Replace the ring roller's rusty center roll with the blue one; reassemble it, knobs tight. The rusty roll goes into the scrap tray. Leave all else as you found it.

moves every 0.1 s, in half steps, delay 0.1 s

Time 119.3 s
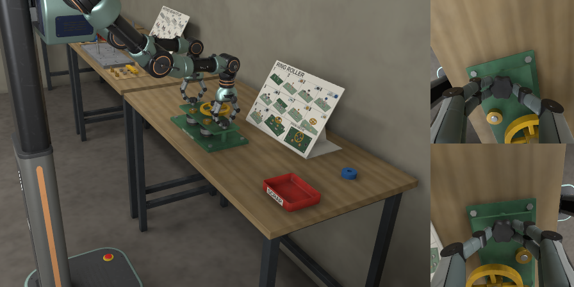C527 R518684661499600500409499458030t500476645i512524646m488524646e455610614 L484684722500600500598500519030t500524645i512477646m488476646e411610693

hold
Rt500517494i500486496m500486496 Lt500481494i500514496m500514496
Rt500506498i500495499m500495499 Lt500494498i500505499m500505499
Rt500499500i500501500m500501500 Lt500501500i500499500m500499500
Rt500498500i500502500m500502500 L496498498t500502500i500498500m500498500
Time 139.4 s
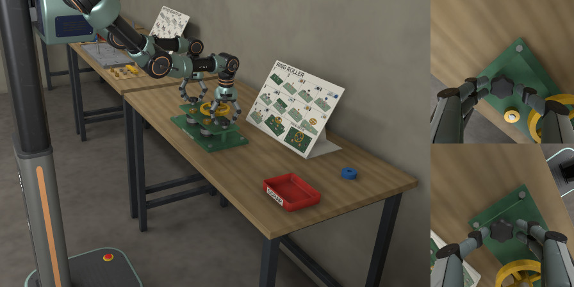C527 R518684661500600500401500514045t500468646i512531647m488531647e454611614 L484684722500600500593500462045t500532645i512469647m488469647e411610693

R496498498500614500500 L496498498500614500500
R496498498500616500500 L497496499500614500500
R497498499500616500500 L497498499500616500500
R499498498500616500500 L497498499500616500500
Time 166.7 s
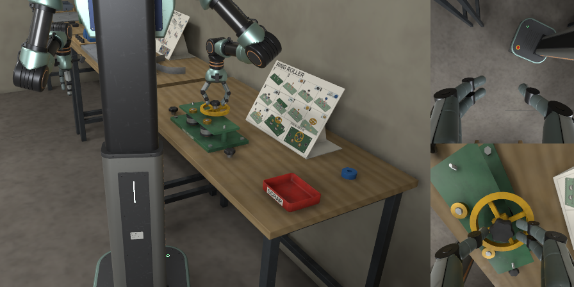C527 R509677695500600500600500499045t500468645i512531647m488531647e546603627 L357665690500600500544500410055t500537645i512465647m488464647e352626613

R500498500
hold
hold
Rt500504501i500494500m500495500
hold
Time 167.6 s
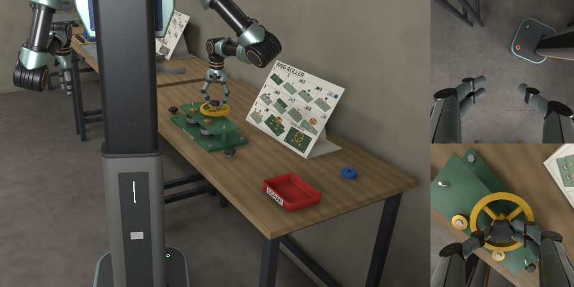C527 R509677695500600500598500481034t500474646i512524647m488525647e547603628 L357665690500600500544500410055t500537645i512465647m488464647e352626613

Rt500510497i500492498m500493498
Rt500519493i500485495m500487496
Rt500526489i500479492m500481493
hold
R499498498502476499500t500526489m500481493
R499498498502432499500
R499498498500404500500
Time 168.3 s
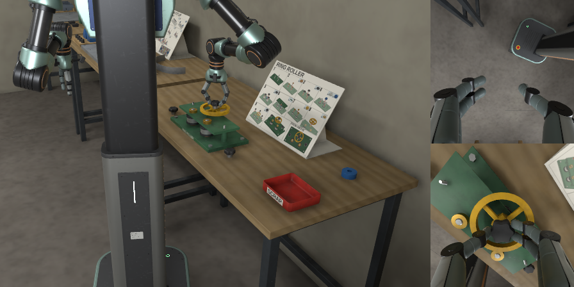C527 R509677695500600500599500488030t500476645i512523647m488523646e546603627 L357665690500600500544500410055t500537645i512465647m488464647e352626613

R499498498500396500500
R501498497500392500500
R501498497500394500500
R501498497500394500500
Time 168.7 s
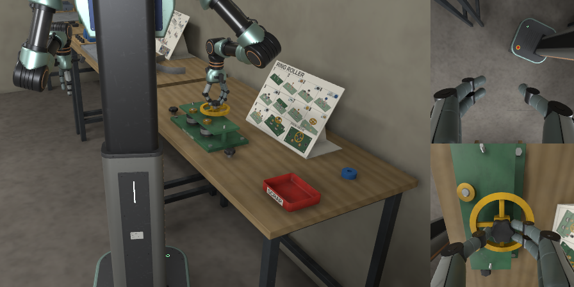C527 R509677695500600500580500560030t500476645i512523647m488523646e546603627 L357665690500600500544500410055t500537645i512465647m488464647e352626613

R501498497500394500500
R501498497500392500500
R501498497500392500500
R501498497500394500500
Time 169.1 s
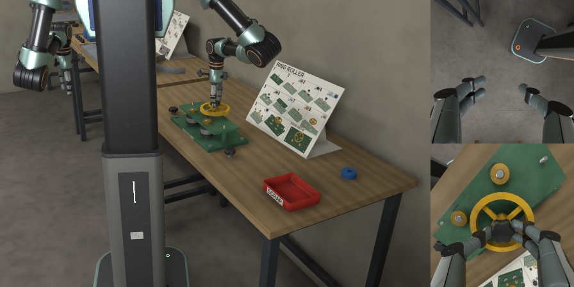C527 R508677695500600500511500599030t500476645i512523647m488523646e547603627 L357665690500600500544500410055t500537645i512465647m488464647e352626613

R502498499500394500500
R502498499500392500500
R502498499500392500500
R502498499502394499500
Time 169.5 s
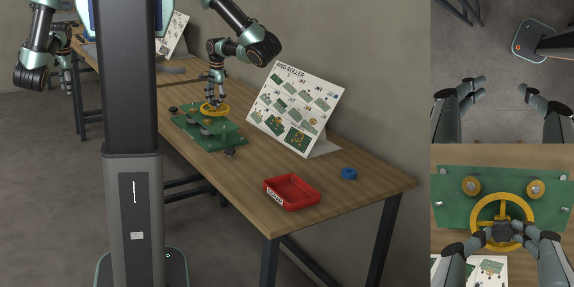C527 R508677695499600500435499576030t500476645i512523647m488523646e547603628 L357665690500600500544500410055t500537645i512465647m488464647e352626613

R502498499502394499500
R502498499500394500500
R502498499500394500500
R500498500502392499500
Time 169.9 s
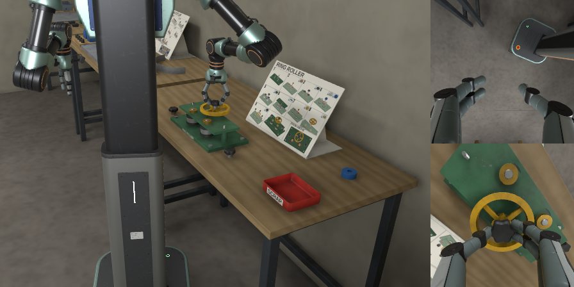C527 R509677695499600500400499496030t500476645i512523647m488523646e547602628 L357665690500600500544500410055t500537645i512465647m488464647e352626613

R500498500502392499500
R500498500499394498500
R500498500499394498500
R500496500502394499500
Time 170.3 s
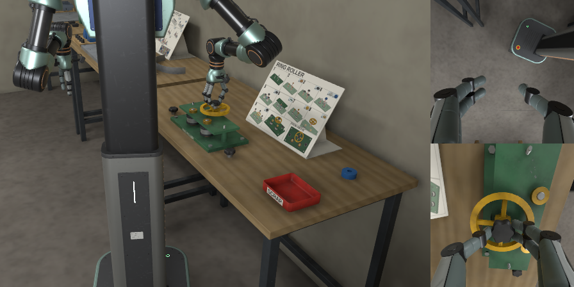C527 R509677695499600500427500432030t500476645i512523647m488523646e547603628 L357665690500600500544500410055t500537645i512465647m488464647e352626613

R500498500503392501500
R500498500500394500500
R499496498500392500500
R499498498502418499500
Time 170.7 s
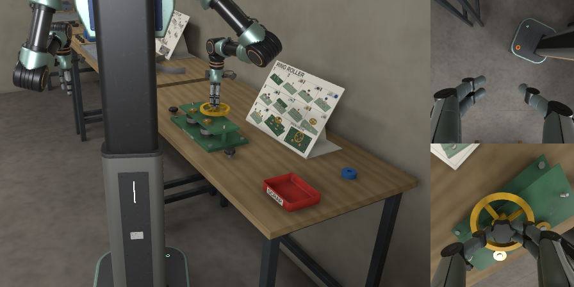C527 R509677695500600500499500400030t500476645i512523647m488523646e547603628 L357665690500600500544500410055t500537645i512465647m488464647e352626613

R499498498502460499500
hold
hold
hold
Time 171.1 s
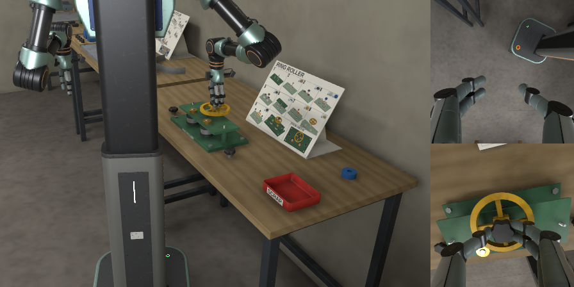C527 R509677695500600500537500407030t500476645i512523647m488523646e546603627 L357665690500600500544500410055t500537645i512465647m488464647e352626613

hold
hold
R499496498
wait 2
Rt500513496i500489497m500490497
Rt500499500i500499500m500499500
Rt500499500i500501500m500501500
Rt500498500i500503500m500503500
Rt500497500i500504500m500504500
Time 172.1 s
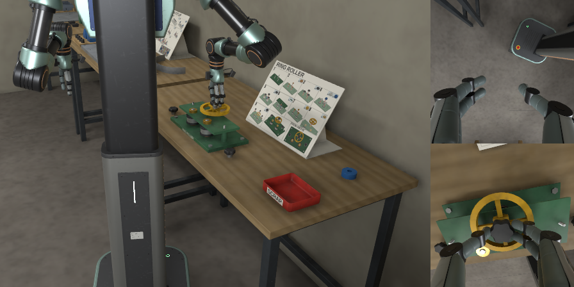C527 R509677695500600500536500407035t500473646i512525647m488525647e547603627 L357665690500600500544500410055t500537645i512465647m488464647e352626613

Rt500495500i500506500m500506500
hold
hold
hold
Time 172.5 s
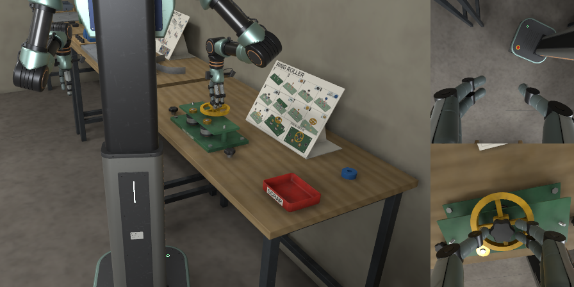C527 R509677695500600500536500407045t500468646i512531647m488531647e547603627 L357665690500600500544500410055t500537645i512465647m488464647e352626613

hold
R499498498500524500500
R499498498500568500500
R500500500500596500500
R500500500500606500500
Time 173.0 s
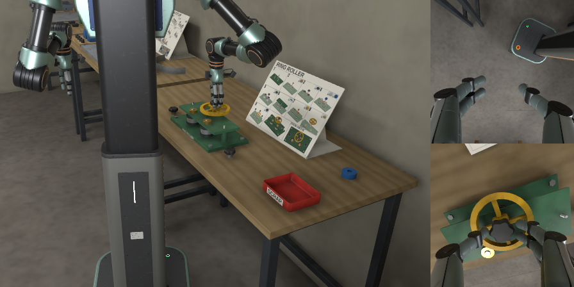C527 R509677695500600500514500401046t500468646i512531647m488531647e547602627 L357665690500600500544500410055t500537645i512465647m488464647e352626613

R499498498500604500500
R499498498500606500500
R500498500500604500500
R500498500501604502500
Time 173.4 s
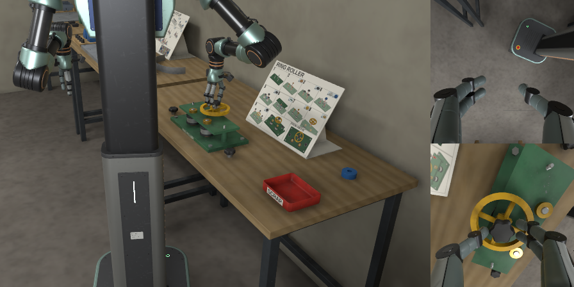C527 R509677695500600500438500422046t500468646i512531647m488531647e547603627 L357665690500600500544500410055t500537645i512465647m488464647e352626613

R499498498501606502500
R499500498498608501500
R499500498498606501500
R499498498500604500500
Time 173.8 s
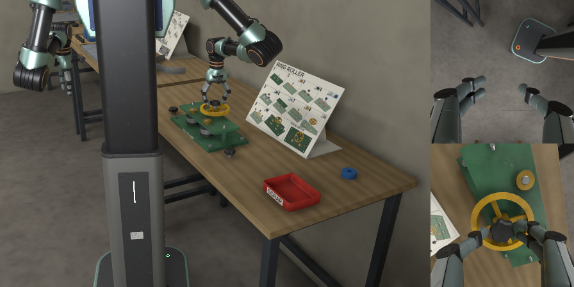C527 R509677695500600500400500491046t500468646i512531647m488531647e547602628 L357665690500600500544500410055t500537645i512465647m488464647e352626613

R499498498500604500500
R499498498500604500500
R500498500500608500500
R500498500500608500500
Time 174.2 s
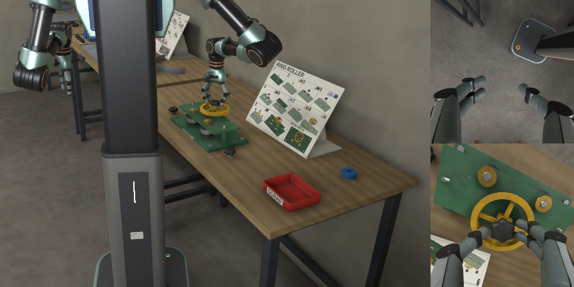C527 R509677695500600500431500572046t500468646i512531647m488531647e547602628 L357665690500600500544500410055t500537645i512465647m488464647e352626613

R499500498500604500500
R499500498500604500500
R499498498500606500500
R500498500500604500500
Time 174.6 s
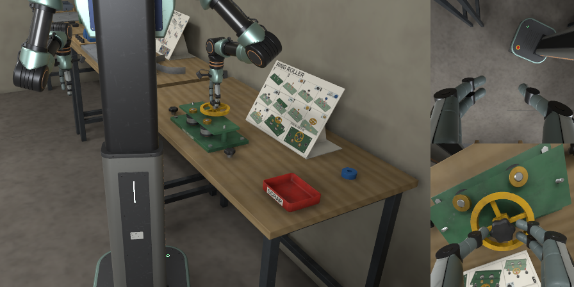C527 R509677695500600500504500600046t500468646i512531647m488531647e547603627 L357665690500600500544500410055t500537645i512465647m488464647e352626613

R500498500500606500500
R499498498500604500500
R497498499500604500500
R499500498500604500500
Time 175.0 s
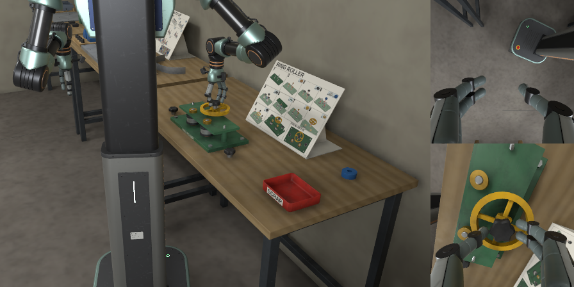C527 R509677695500600500575500566046t500468646i512531647m488531647e547603628 L357665690500600500544500410055t500537645i512465647m488464647e352626613

R500500500500604500500
R500498500500608500500
R499498498500580500500
R499498498500538500500
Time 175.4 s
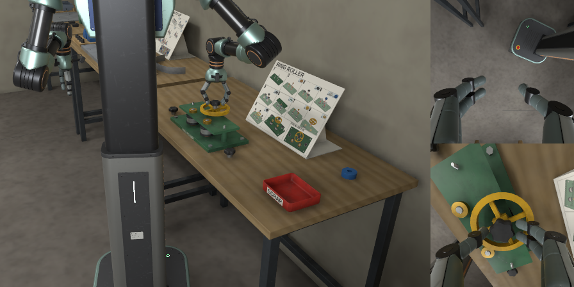C527 R509677695500600500600500501046t500468646i512531647m488531647e547603628 L357665690500600500544500410055t500537645i512465647m488464647e352626613

hold
hold
Rt500505500i500495500m500496500
Ri500494500m500495500
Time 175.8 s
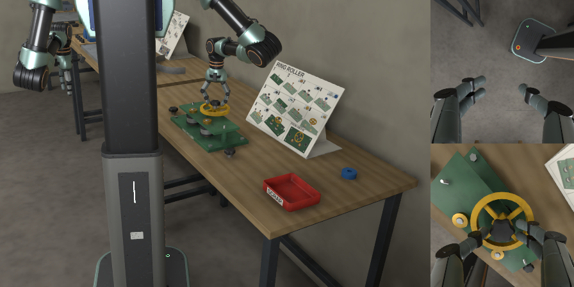C527 R509677695500600500599500484045t500468646i512531647m488531647e547603628 L357665690500600500544500410055t500537645i512465647m488464647e352626613

Rt500505500i500494500m500495500
Rt500505500i500494500m500495500
Rt500505500i500494500m500495500
Rt500501500i500499499m500495500
Rt500506498i500494498m500496499
R499500498t500515495i500487496m500490497
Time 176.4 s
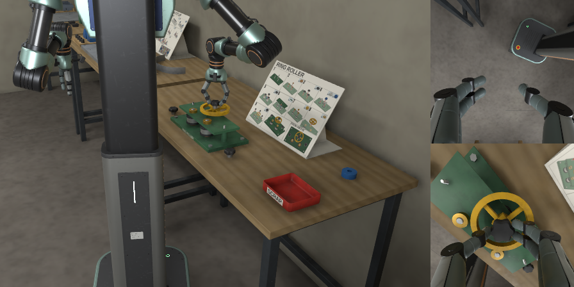C527 R509677695500600500599500485032t500475646i512524647m488524647e547603628 L357665690500600500544500410055t500537645i512465647m488464647e352626613

Rt500524491i500481494m500483494
Rt500526489i500479493m500481493
R499498498500494500500
R499498498500456500500
R499498498500416500500
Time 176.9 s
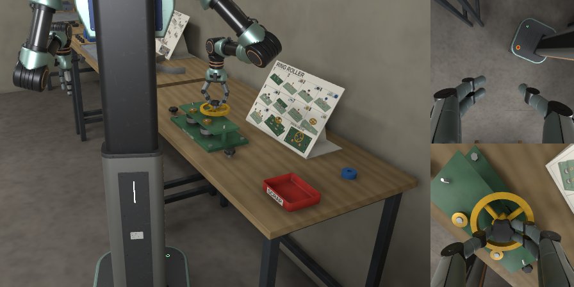C527 R508677695500600500600500499030t500476645i512523647m488523646e547603628 L357665690500600500544500410055t500537645i512465647m488464647e352626613

R499498498500398500500
R499498498501394502500
R499498498501394502500
R499498498500394500500
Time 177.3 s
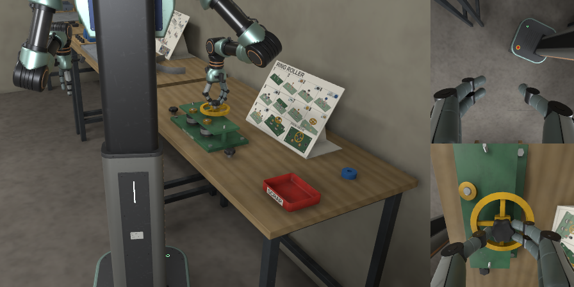C527 R509677695499600500578500562030t500476645i512523647m488523646e547603628 L357665690500600500544500410055t500537645i512465647m488464647e352626613

R499498498500392500500
R499498498500394500500
R499498498500396500500
R499498498500392500500
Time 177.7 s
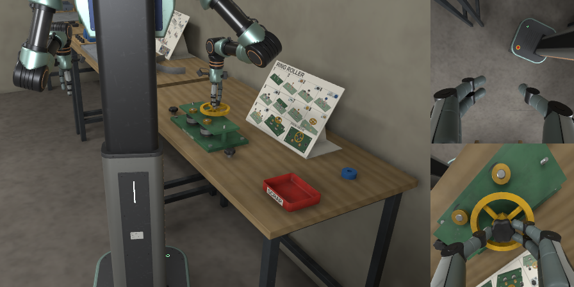C527 R509677695500600500509500600030t500476645i512523647m488523646e547603628 L357665690500600500544500410055t500537645i512465647m488464647e352626613

R499498498500394500500
R499498498500394500500
R499498498500394500500
R499498498500392500500
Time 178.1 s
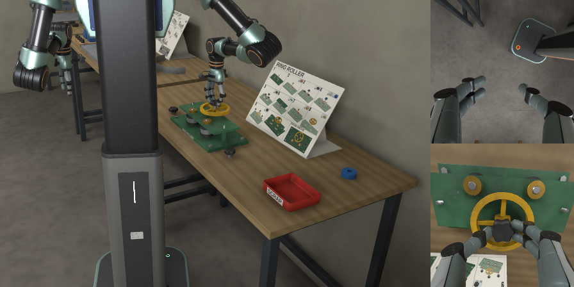C527 R509677695500600500434500575030t500476645i512523647m488523646e547603628 L357665690500600500544500410055t500537645i512465647m488464647e352626613

R499498498500394500500
R499498498500394500500
R499498498500394500500
R499498498502396499500
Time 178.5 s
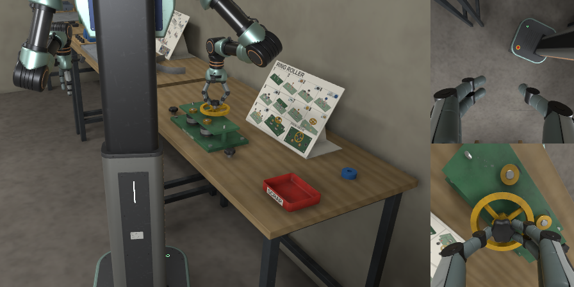C527 R509677695499600500400499494030t500476645i512523647m488523646e547602628 L357665690500600500544500410055t500537645i512465647m488464647e352626613

R499498498502394499500
R499498498500394500500
R499498498500394500500
R499498498500394500500
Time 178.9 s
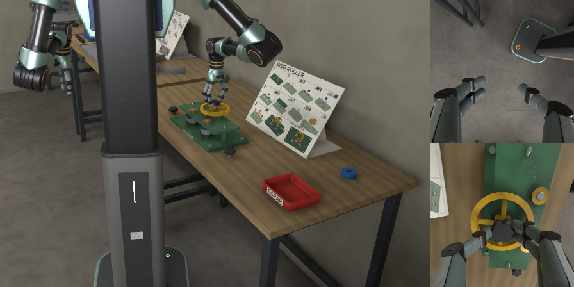C527 R509677695499600500428500431030t500476645i512523647m488523646e547602628 L357665690500600500544500410055t500537645i512465647m488464647e352626613

R499498498502394499500
R499498498502392499500
R499498498500394500500
R499498498500402500500
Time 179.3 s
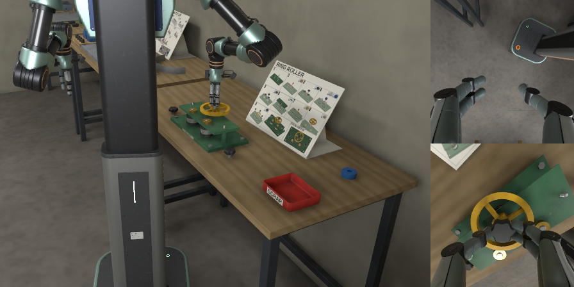C527 R508677695500600500500500400030t500476645i512523647m488523646e547602628 L357665690500600500544500410055t500537645i512465647m488464647e352626613

R499498498500438500500
hold
R499498498500496500500
hold
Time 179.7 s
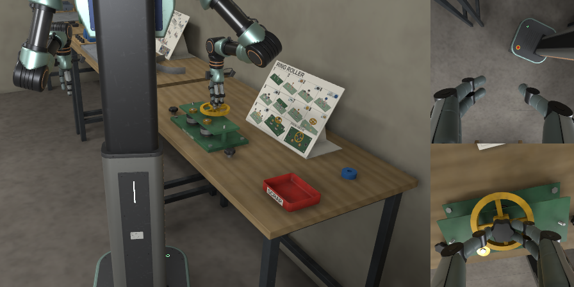C527 R508677695500600500536500407030t500476645i512523647m488523646e547603628 L357665690500600500544500410055t500537645i512465647m488464647e352626613

hold
Rt500519493i500484495m500485495
Rt500507498i500494499m500495499
Rt500499500i500501500m500501500
Rt500498500i500502500m500502500
Rt500497500i500503500m500503500
Rt500497500i500504500m500504500
Rt500495500i500506500m500505500
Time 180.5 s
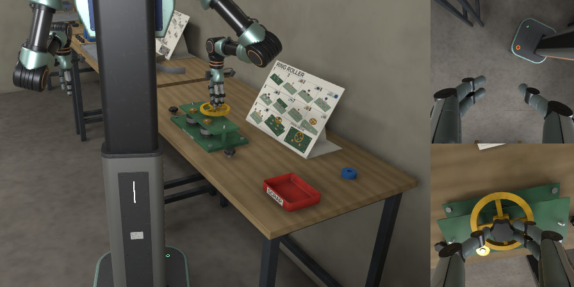C527 R508677695500600500537500407038t500472646i512527647m488527647e547603628 L357665690500600500544500410055t500537645i512465647m488464647e352626613

Ri500504500
hold
hold
R500498500502508499500
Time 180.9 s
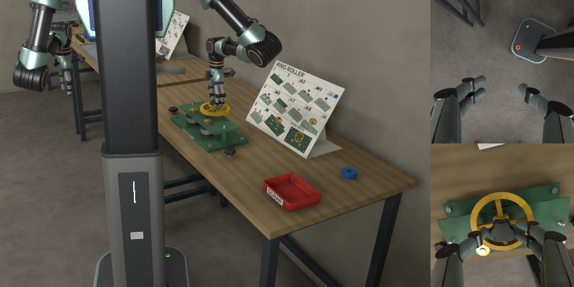C527 R508677695500600500537500407045t500468646i512531647m488531647e547603628 L357665690500600500544500410055t500537645i512465647m488464647e352626613

R500498500502546499500
R499500498500588500500
R499500498500606500500
R499498498500610500500
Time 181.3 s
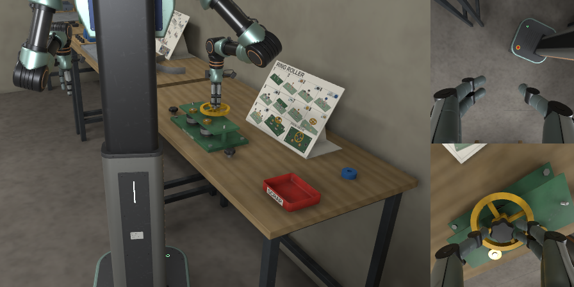C527 R509677695500600500493500400046t500468646i512531647m488531647e547603628 L357665690500600500544500410055t500537645i512465647m488464647e352626613

R499498498500610500500
R500498500500610500500
R500498500500612500500
R499498498500610500500
